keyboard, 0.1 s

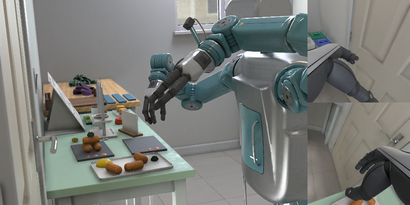R -3 336 1392, 10 98 -14, -54 -7 -84, 49, tips 15 15 124, 21 79 125, 4 79 125. L 3 159 881, -75 65 13, 14 -3 99, 96, tips 15 12 123, 21 -106 124, 4 -106 125. Base. Camera 537, -1 20 98, 100 5 0

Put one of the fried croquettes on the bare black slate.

R> a5 f8 w2 q5 j4
